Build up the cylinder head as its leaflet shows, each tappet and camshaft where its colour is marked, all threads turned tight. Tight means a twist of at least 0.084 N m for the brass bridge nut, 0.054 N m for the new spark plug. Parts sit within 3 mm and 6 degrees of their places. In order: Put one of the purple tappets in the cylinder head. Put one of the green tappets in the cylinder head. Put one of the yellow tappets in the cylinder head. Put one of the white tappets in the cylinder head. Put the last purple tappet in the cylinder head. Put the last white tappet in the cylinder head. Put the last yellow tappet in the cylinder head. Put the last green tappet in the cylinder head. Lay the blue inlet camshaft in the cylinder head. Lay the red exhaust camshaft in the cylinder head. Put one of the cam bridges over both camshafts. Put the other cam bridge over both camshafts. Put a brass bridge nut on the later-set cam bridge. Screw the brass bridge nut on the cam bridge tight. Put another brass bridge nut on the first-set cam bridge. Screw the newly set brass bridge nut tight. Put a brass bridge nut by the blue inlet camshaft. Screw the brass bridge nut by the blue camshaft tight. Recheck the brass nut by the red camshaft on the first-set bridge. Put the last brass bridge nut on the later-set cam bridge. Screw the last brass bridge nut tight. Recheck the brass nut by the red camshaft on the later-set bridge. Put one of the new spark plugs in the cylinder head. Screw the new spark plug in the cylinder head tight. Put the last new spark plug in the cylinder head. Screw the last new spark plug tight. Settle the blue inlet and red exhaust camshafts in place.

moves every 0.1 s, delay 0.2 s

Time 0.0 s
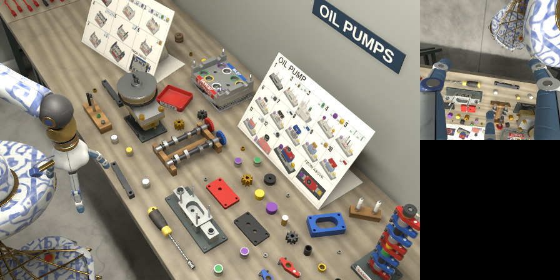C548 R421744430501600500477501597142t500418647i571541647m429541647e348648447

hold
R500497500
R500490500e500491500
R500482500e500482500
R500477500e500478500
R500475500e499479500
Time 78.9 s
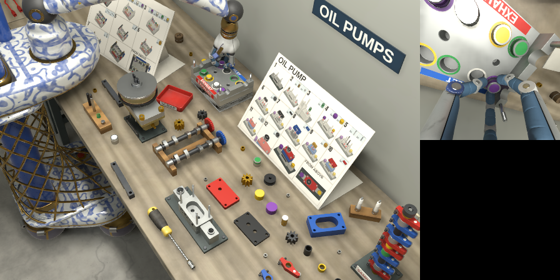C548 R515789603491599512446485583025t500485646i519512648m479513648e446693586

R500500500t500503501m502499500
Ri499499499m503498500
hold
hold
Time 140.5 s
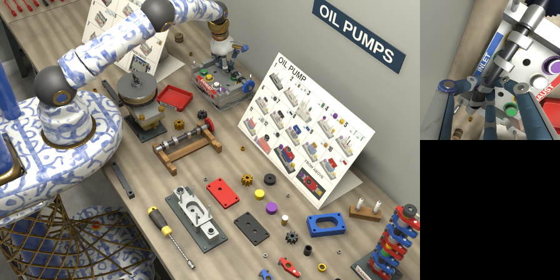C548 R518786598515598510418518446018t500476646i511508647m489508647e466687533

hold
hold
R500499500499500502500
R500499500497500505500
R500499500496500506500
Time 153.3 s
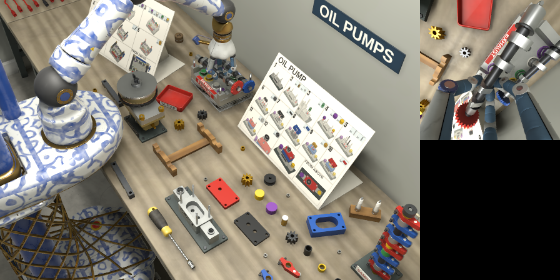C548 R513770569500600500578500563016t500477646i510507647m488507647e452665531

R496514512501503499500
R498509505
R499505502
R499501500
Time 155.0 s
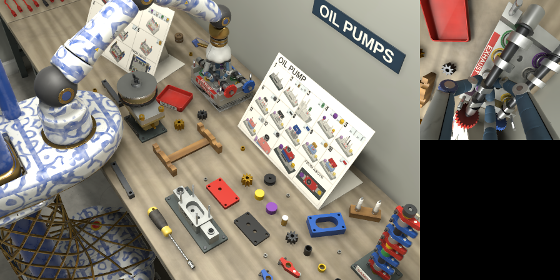C548 R510782578500600500584500554016t500477646i510507647m488507647e453675540

R500505500
R500503500
R500502499
hold
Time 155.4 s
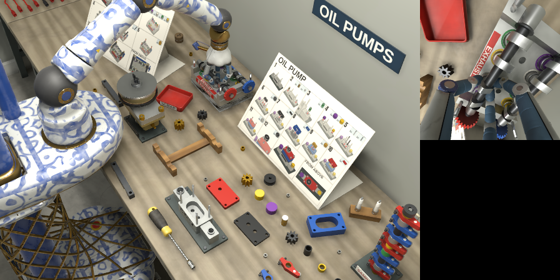C548 R511786578499600500584501554016t500477646i510507647m488507647e454677541

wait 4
R499500500t500514494i483489488m517490489
Rt500499500i499500500m501500500
Ri501500500m499500500
Rt500498500i501500500m499500500
Ri501500499m499500499
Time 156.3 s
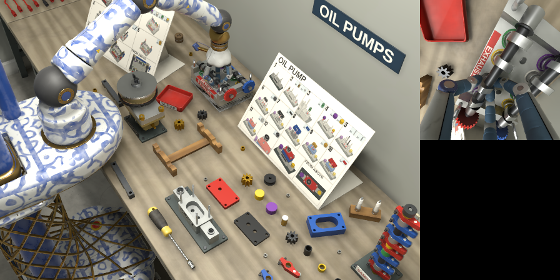C548 R511786578499600500584500554019t500475646i511508647m487508647e454678541

Rt500498499i502501499m498501499
Rt500492500i512505499m489506499
Rt500486501i522510499m481510499
Rt500487501i521510499
Rt500493500i512506500m490505500
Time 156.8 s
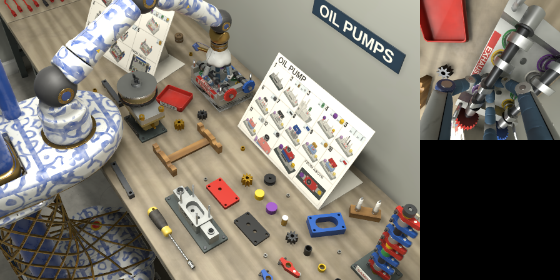C548 R510787578499600500584501554026t500472646i514510647m484510646e454678541

Rt500499499i503502500
Rt500503500m500500501
Rt500503500
hold
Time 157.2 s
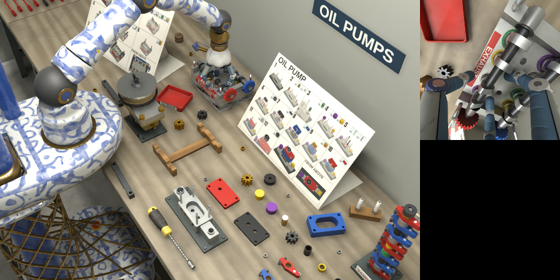C548 R510787578499600500584501554059t500461646i532518646m468518646e454678541

hold
Rt500501500
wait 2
R500493500
R500484499
R499475494
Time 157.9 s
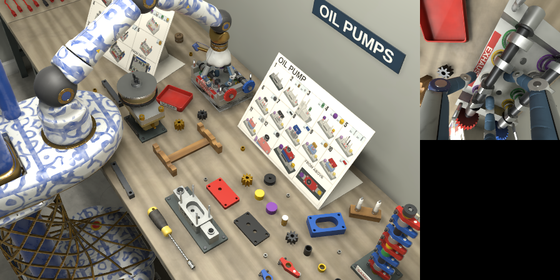C548 R510787578499600500584501554056t500464647i531518646m469518647e454678541

R496469487
R492472472500501500500
R488479457
R485488448
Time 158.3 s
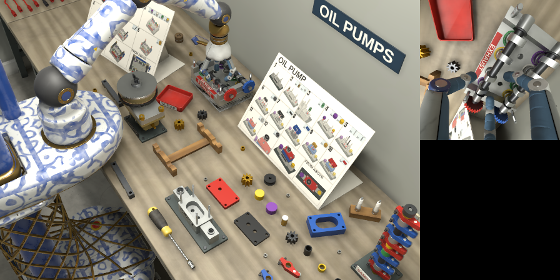C548 R510776575499600500584500554056t500464646i531518646m469518647e452670537

R483494443
R483499442
R483502442499501500500
R484505442
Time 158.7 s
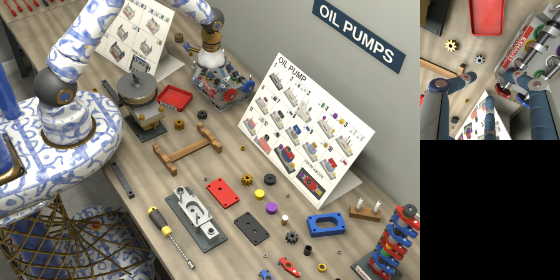C548 R503770553500600501584500554056t500464646i531518646m469518647e446656525

R484506442500501501500
R483507442500501501500
R483508443
R484508444499501500500
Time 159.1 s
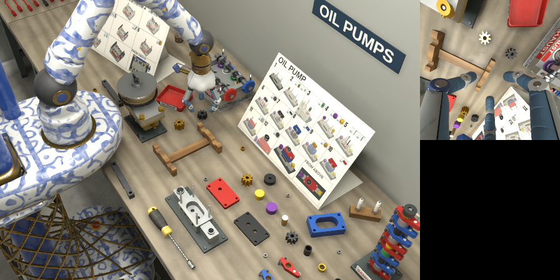C548 R496772528500600501585499553056t500464646i531518646m469518647e444648513

R484509443
R484509444
R484509445500501501500
R486509450
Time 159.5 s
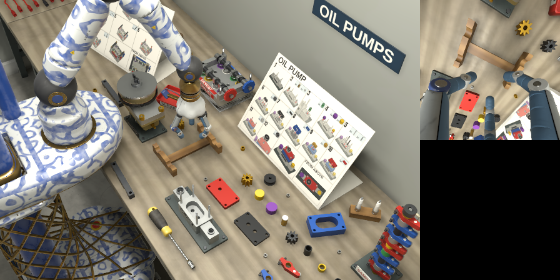C548 R488776502500600501586499552056t500464646i531518646m469518647e443645501

R488508456
R490506467
R493504477
R496502487
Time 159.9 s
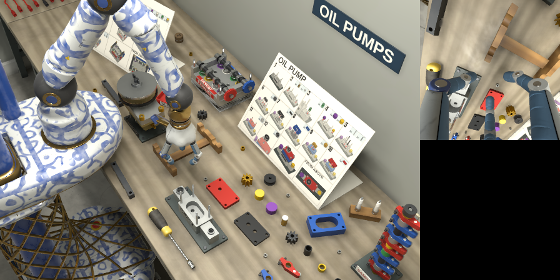C548 R482780480500600501586500551056t500464646i531518646m469518647e445645488

R498501493
hold
hold
hold
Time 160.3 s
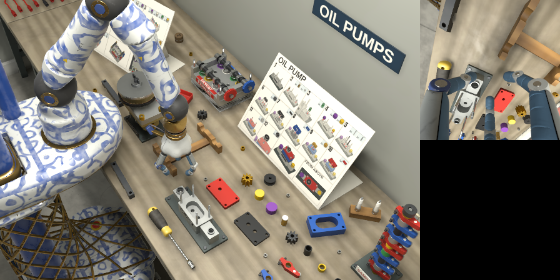C548 R479781472500600501586500551056t500464646i531518646m469518647e445645484

hold
hold
R501500500
hold
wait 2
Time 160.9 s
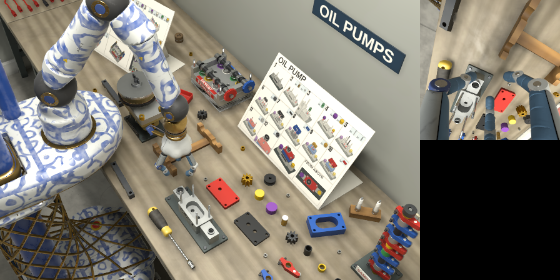C548 R480781472499600500586500551056t500464646i531518646m469518647e445645484

B498502500
B493506500
B487513500
R499499500500500499500 B481519501
B475524501
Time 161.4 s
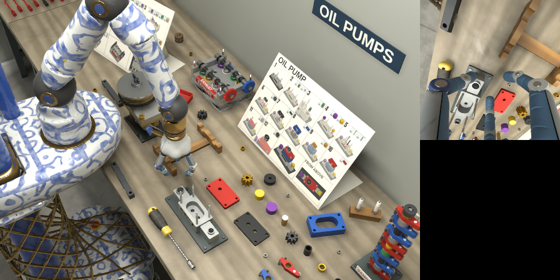C548 R478781473499600500586500551056t500464646i531518646m469518647e444645484

R499500500 B471527501
B469529500
B468530501
B470528501
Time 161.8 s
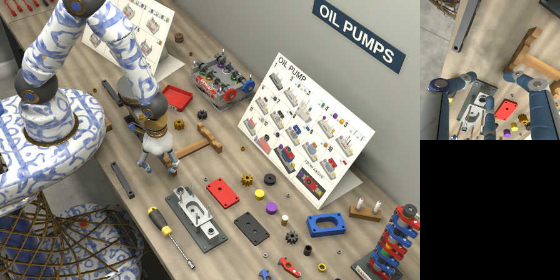C548 R464781475500600500586500551056t500464646i531518646m469518647e430645487

B473525501
B477522500
B483517500
B490510500
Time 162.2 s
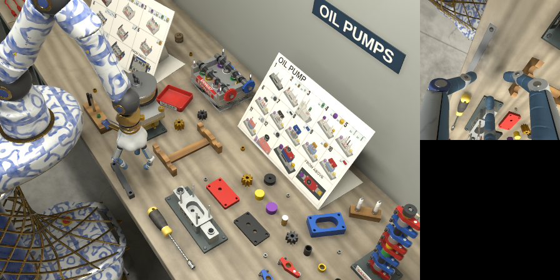C548 R446781478500600500586500551056t500464646i531518646m469518647e411645490

hold
hold
hold
hold
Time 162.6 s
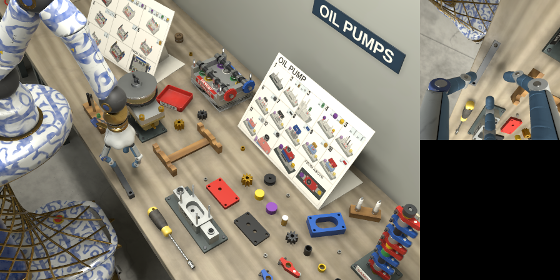C548 R439781480500600500586500551056t500464646i531518646m469518647e404645491

hold
hold
R496506500t500503500i498499500m504498499
R492512499t500505500i496498500m505497499
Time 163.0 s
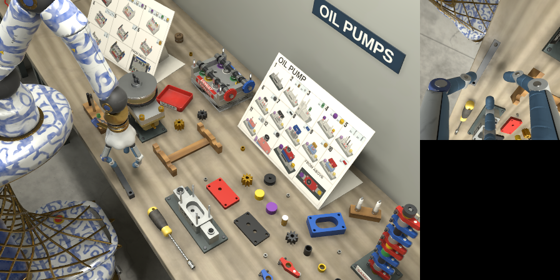C548 R439781480500600500586500551056t500464646i531518646m469518647e405645491

R491517499
R492518500500501500500t500504500i496498500m503498500
R495513500m503499500
R498507500t500509497i489494496m511494496
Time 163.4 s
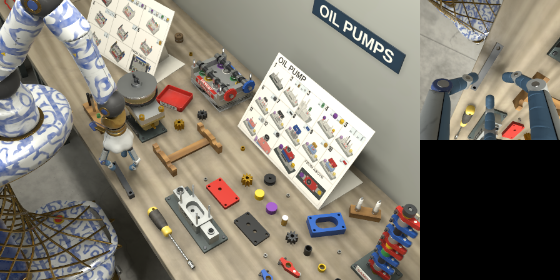C548 R436786479500600500586500551048t500468646i528516646m472516646e408647489

R500503500t500501500i499499500m501500500
Ri501500501
hold
Rt500498501
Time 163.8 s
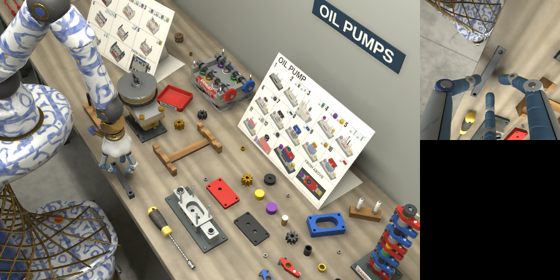C548 R435790479500600500586500551033t500475645i521513644m479512644e411650488

hold
hold
R500505499
R500510499
R501516498
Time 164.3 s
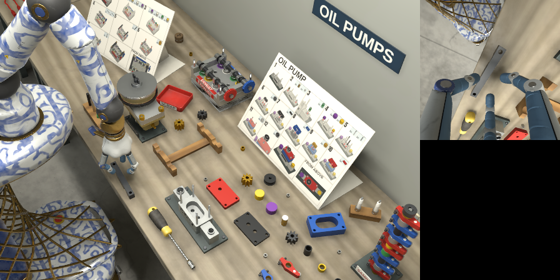C548 R435790479500600500586500551042t500471647i525514647m475515646e411650488

R501519498500499500500
R501517499
R500514500
R499510500
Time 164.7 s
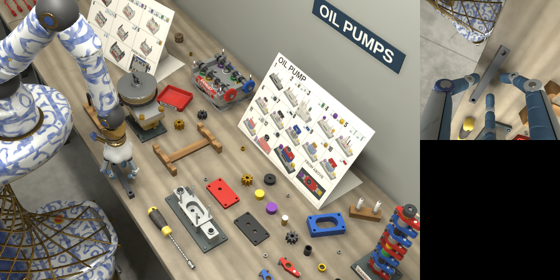C548 R435797479500600501586500551042t500471647i526514647m475515646e416655485

R500505500
hold
R500500500
R500500500
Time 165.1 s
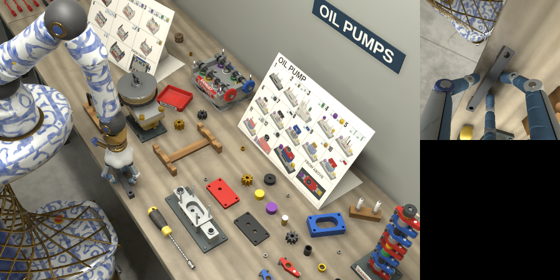C548 R435801479500600500586500551042t500471647i526514647m475515646e419659484

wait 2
Rt500510500i493496502m507496502
hold
Ri492496501
Rt500505500i490494499m510494499
Rt500505499i489493497
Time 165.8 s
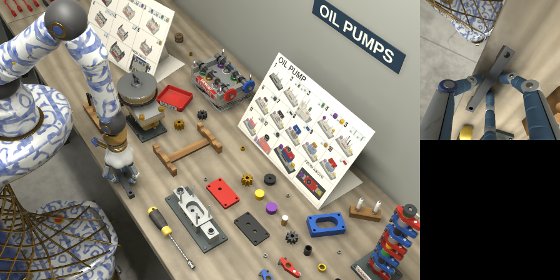C548 R435802479500600500586500551032t500477647i522512648m479513648e420659484

Rt500506498i489493496m511493497
Rt500508497m511491496
Rt500509496m511490494
Rt500510495m510488494
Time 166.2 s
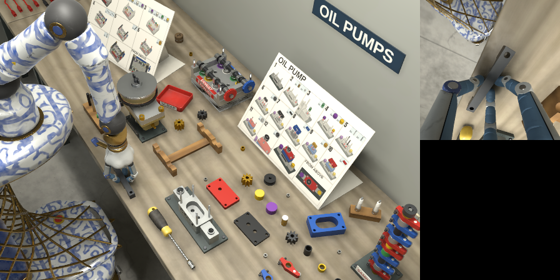C548 R435801479500600500586500551019t500479648i513509648m486510648e419659484

Rt500512493i496495498m507487493
hold
hold
R500494500
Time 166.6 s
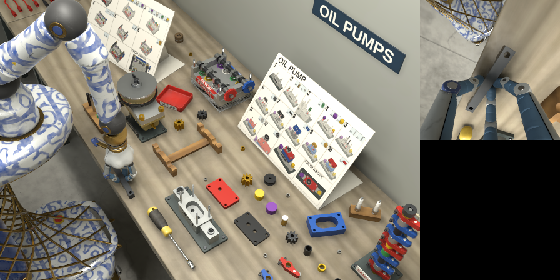C548 R435802479500600500586500551014t500479647i510508647m491508647e420659484

R500487501
R501480508500497500500
R503474516500492500500
R506471525499484500500
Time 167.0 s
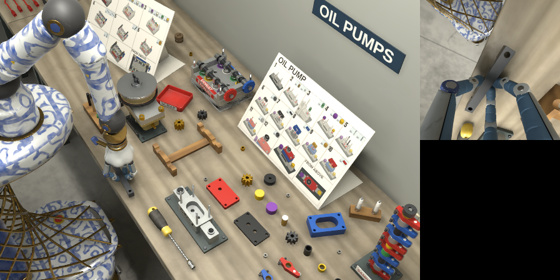C548 R436799479500600500586500551014t500479647i510508647m491507646e418657485

R507471532499478500500
R507474532500480500500
R506479527500484500500
R505484520500490500500
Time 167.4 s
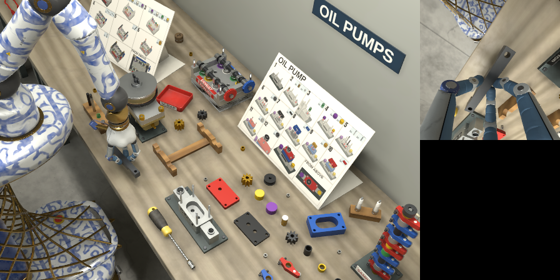C548 R438787489500600499572500570014t500479647i509508647m491507646e409648495

R504489515500495500500
R502493509
R501497504
hold
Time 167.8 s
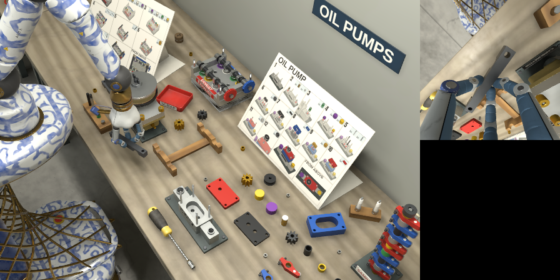C548 R440779499501600499559500581014t500479646i509508647m491507646e403644500

R500499500
R500499500
hold
hold
B503495500
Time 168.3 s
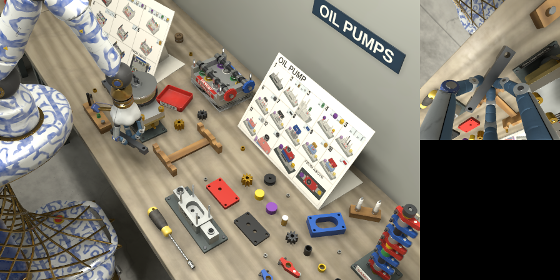C548 R441778500501600499559500581014t500479646i509508647m491507646e402643501

B508486500
B514476501
B519468501
B523461501
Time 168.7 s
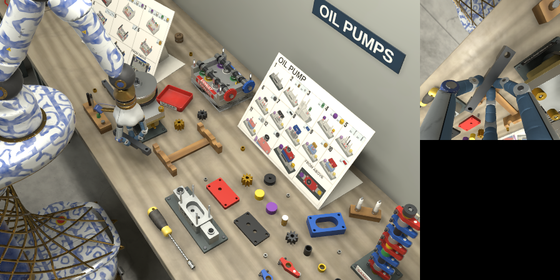C548 R445778498501600499559500581014t500479646i509508647m491507646e405643499

B527454500
B530449501
B532446501
B532444501
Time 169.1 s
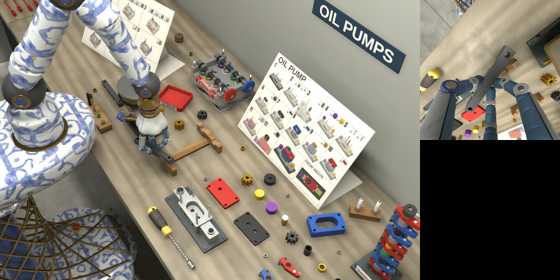C548 R464778489501600499559500581014t500479646i509508647m491507646e423643491

B532444501
B532446501
B530450501
B526456501
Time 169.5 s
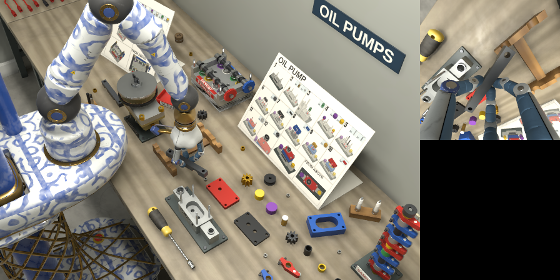C548 R490779477501600500559500581014t500479646i509508647m491507646e448643479

B522462501
B518469500
B513478500
B507487500
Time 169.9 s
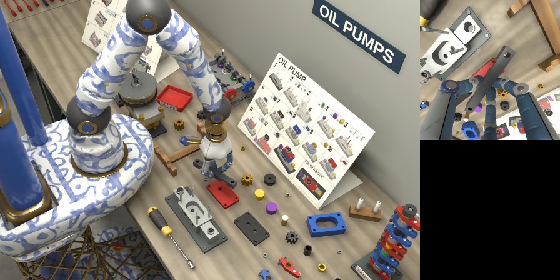C548 R510779468500600500558500581014t500479646i509508647m491507646e470644469

hold
hold
hold
hold
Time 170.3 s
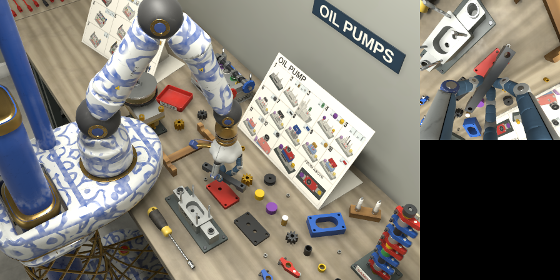C548 R515779466500600500558500581014t500479646i509508647m491507646e476644466

hold
hold
R500493503
R501485508500499500500
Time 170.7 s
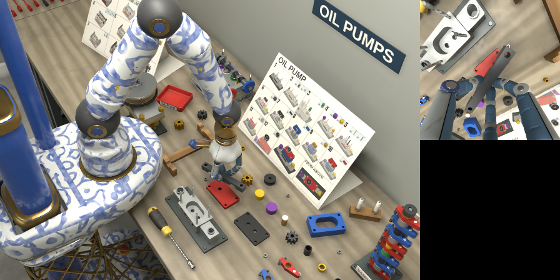C548 R515779466501600499558500581014t500479646i509508647m491507646e476643466

R502480521500497500500
R503479534500494500500
R505479547500490500500
R505481555500485500500
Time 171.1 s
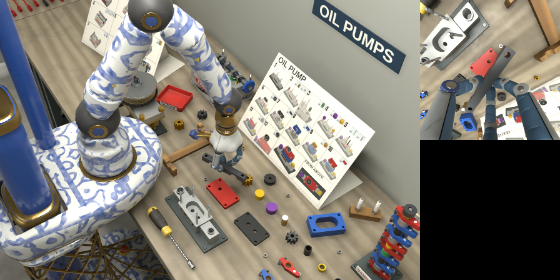C548 R515772472501600499556500583014t500479646i509508647m491507646e472641468

R506484559500481500500
R506486560500478501500
R506489560500475501500
R506491560500473500500
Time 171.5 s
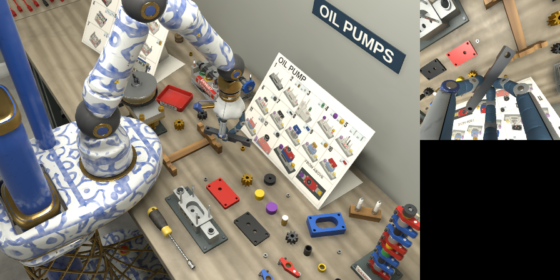C548 R518764497501600499533501594014t500479646i509508647m491507646e467640475

R506492561501473500500
R506494560501473500500
R506496561501473500500
R506498562500475500500
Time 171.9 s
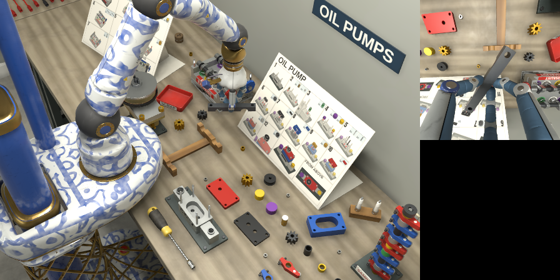C548 R521760524500600499493501600014t500479646i509508647m491507646e471644484

R506501561500478500500
R506506560501481500500
R505513554501486500500
R505518545501490500500
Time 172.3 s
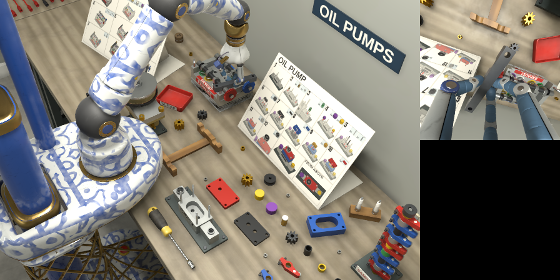C548 R523760552500600498457502590014t500479646i509508647m491507646e478654497

R503521530501494500500
R502520515
R501514505501500499500
R500508501
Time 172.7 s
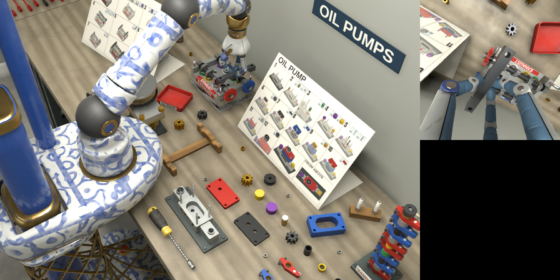C548 R525768569499600498445502584014t500479646i509508647m491507646e483669509

hold
hold
hold
hold
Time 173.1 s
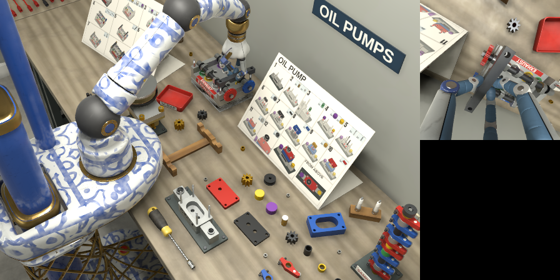C548 R525772570500600498445501584014t500479646i509508647m491507646e484671511

hold
R500503502500499501500
R500507504500498501500
R500510503
R500511501
R500510500500500500500
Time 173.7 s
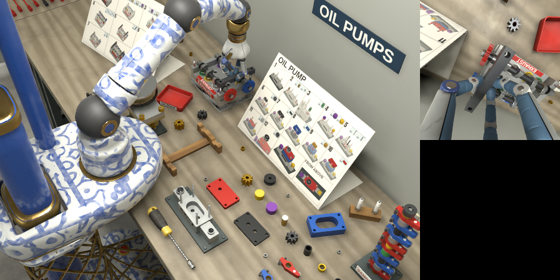C548 R525773571499600498444501583014t500479646i509508647m491507646e485673512

R500511500
R500511500
R500509500
R500507500
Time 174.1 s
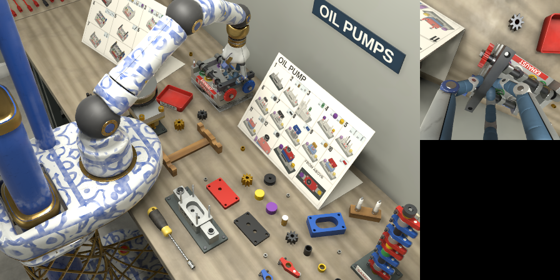C548 R525778571499600498444501583014t500478646i509508646m491507646e486676513

R500505500
hold
hold
hold
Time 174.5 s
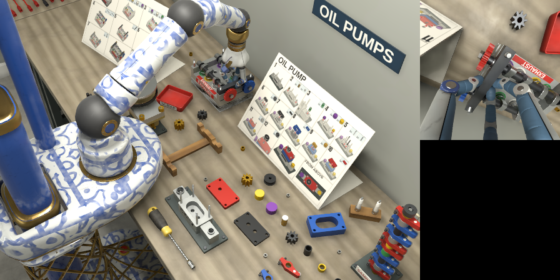C548 R525782571499600498444501583013t500478646i509508646m491507646e486677514

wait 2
Rt500493500i507504499m493504499
Rt500490499
Rt500488499i507504499m493504499
Rt500495500i509505500m492505500
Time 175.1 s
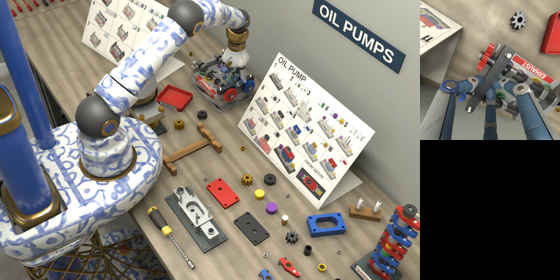C548 R525782571499600498444501583015t500478646i509508646m491507646e486677514

Rt500502501i506502501m494503501
Rt500506501i504500501m496501502
hold
Rm497498503
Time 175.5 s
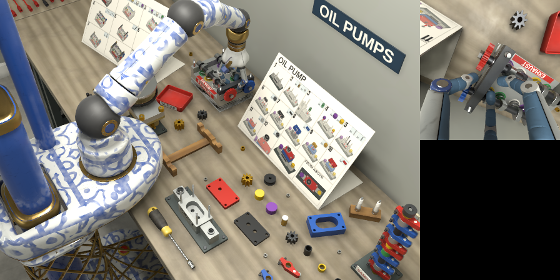C548 R525782571499600498444501583035t500469646i519513645m482512645e486677514

Rm496498503
Ri499499500m495497503
Rm494498502
Rm493498501
R501500500m493499499
